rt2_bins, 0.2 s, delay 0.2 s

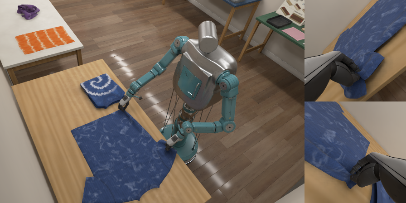R 513 -245 31, 0 0 -100, 100 1 0, 0, tips 16 45 122, 23 57 125, 4 55 124. L 408 232 43, 0 0 -100, -100 -1 0, 0, tips 12 -44 122, 23 -53 124, 5 -56 125. Base. Camera 1140 779 1504, -44 -50 -75, -82 56 12

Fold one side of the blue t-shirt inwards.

0 111 127 129 128 128 128 255 128 128 128 128 128 128 128 128 128 112 128 131 128 128 128 255 128 128 128 128 128 128 128 128 128 128 128 128
